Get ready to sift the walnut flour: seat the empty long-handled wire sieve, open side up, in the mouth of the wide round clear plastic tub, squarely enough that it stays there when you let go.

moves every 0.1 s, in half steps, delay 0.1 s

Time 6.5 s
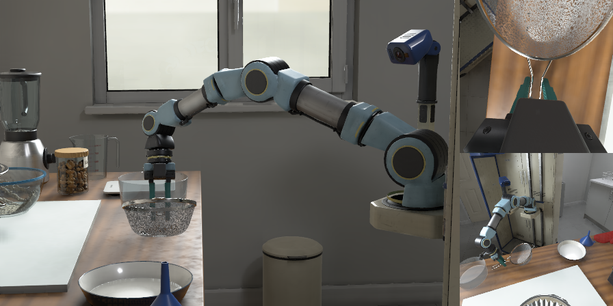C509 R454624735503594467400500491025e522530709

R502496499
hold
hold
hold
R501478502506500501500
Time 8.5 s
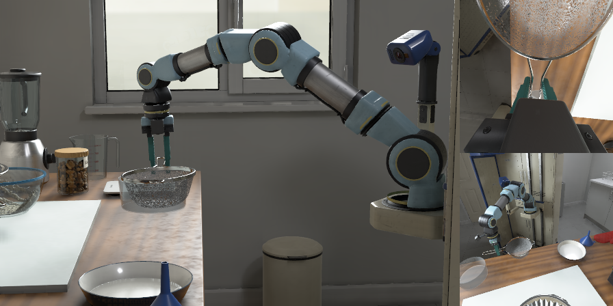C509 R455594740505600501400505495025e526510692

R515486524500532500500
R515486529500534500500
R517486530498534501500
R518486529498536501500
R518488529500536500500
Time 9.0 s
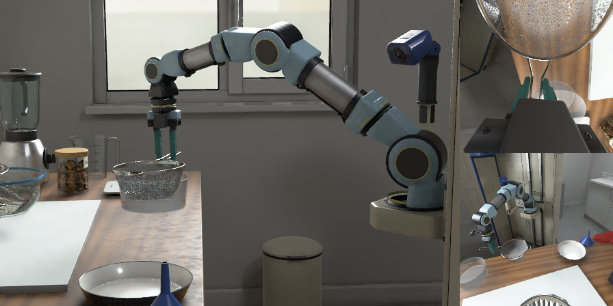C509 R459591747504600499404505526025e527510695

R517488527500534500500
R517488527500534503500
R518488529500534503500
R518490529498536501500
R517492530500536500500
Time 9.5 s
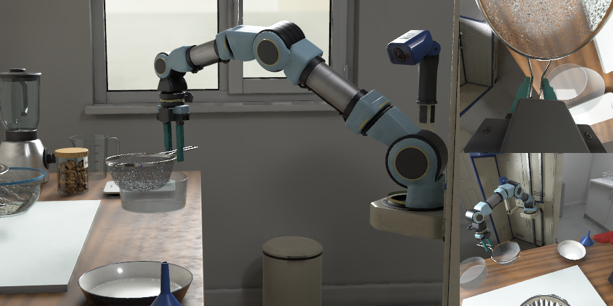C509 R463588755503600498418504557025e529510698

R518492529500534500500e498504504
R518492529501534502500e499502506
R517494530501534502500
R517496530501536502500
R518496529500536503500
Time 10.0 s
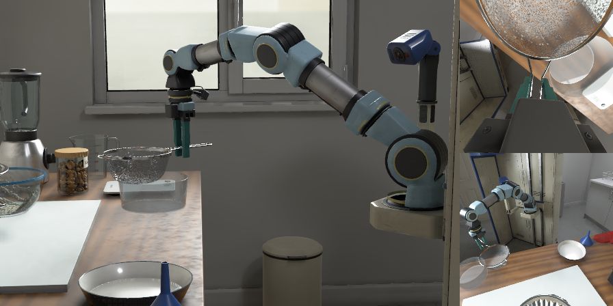C509 R468587764502600498442503581025e529512701

R518496529500534503500
R517498530500534500500
R517498530500534500500
R520500530501534502500
R518502529501534502500
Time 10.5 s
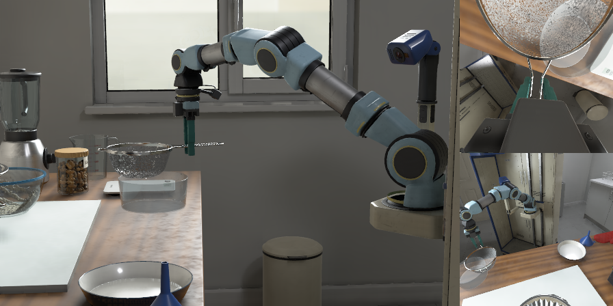C509 R472587772501600499472502596025e530514705

R517502530501536502500
R517504530501536502500
R517506527501534502500
R515506524500530500500
R512504521500524500500
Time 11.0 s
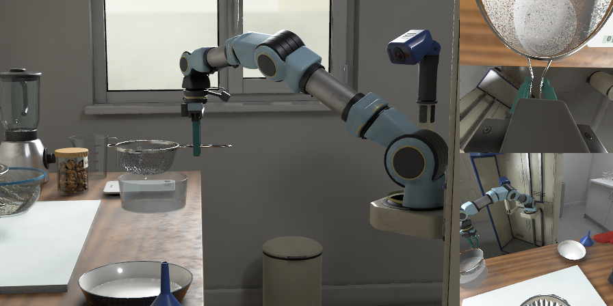C509 R477589780501600500506500600025e530516708

R511506517501514502500
R509506514501508502500
R506502508
hold
hold
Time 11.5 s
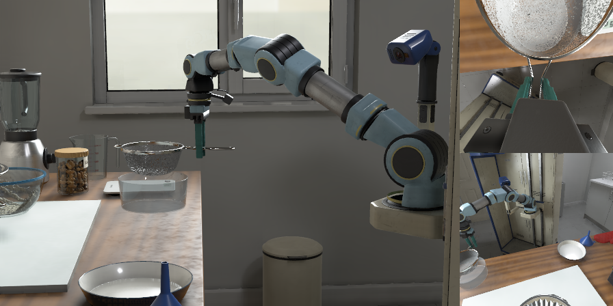C509 R479591784501600500516500599025e530519711

R500498500
R500500500
R500514497
R501534494
R501552494
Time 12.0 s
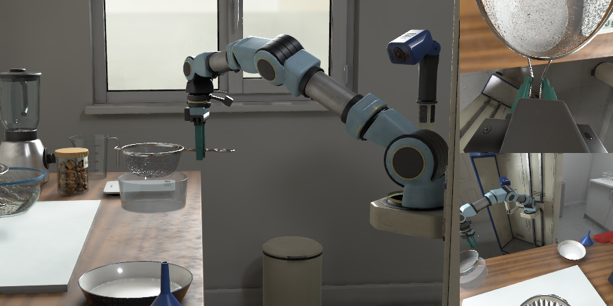C509 R479594783501600500516500599025e530519711

R500560497e482520499
R502558499
R502550499
R499534498
R499522498
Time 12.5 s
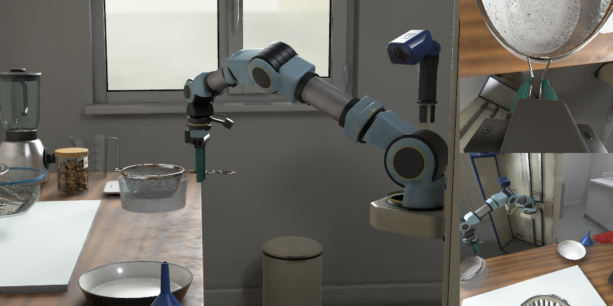C509 R479609783502600499516500599025e527523710

R500514500
R500508500
hold
hold
hold
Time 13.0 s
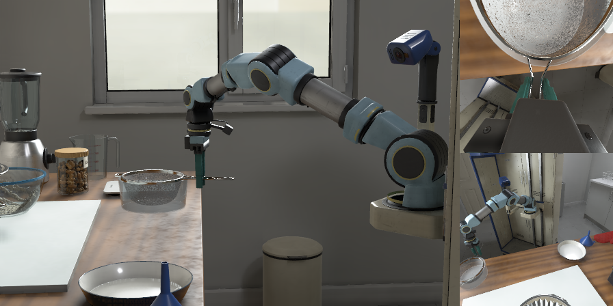C509 R479612783501600500516500599025e526525711

R503498500499502498514
R503498500499502498511
R500500500500500500500
hold
R502490499501500502540
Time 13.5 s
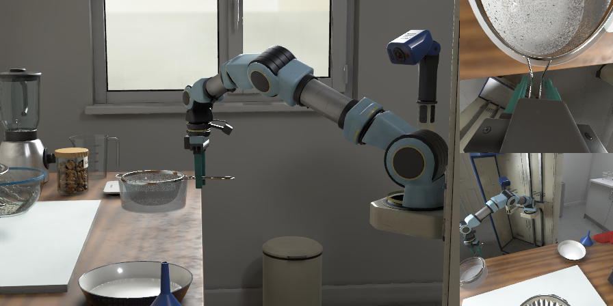C509 R479613783502600499517501599036e526525711

R503472500501500502540
R502448499500500500540
R502422499500500500533
R502406499
R502404499
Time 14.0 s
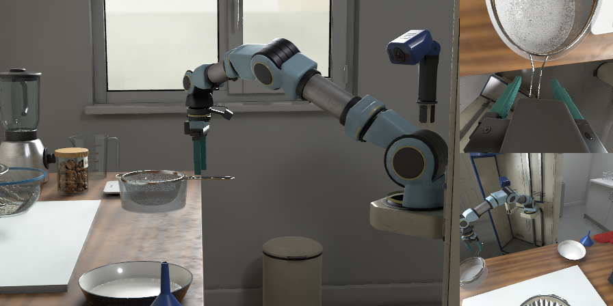C509 R479599783502600500517500599069e528521710

R502416499
R503438500
R503462500
R502484499
hold
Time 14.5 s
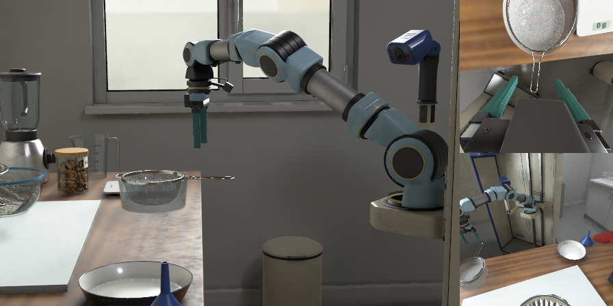C509 R479582783502600500517500599080e532517711

hold
hold
hold
hold
hold
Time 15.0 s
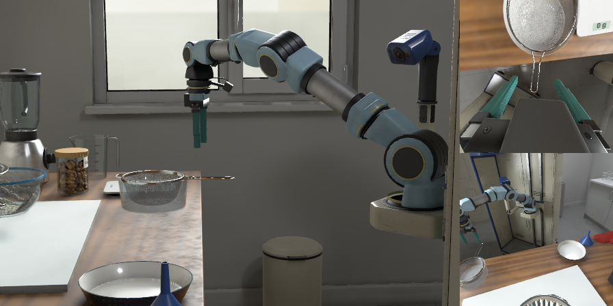C509 R479583783502600500517500599080e532517711

hold
hold
hold
hold
hold
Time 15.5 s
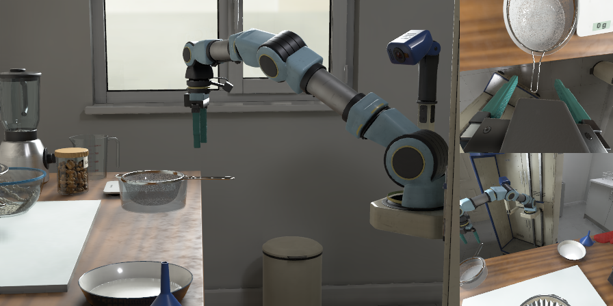C509 R479583783502600500517500599080e532517711

hold
hold
hold
hold
hold
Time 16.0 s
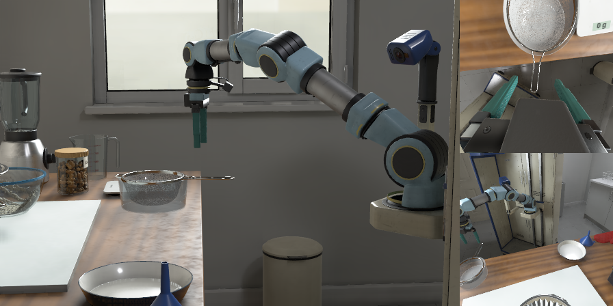C509 R479583783502600500517500599080e532517711

done
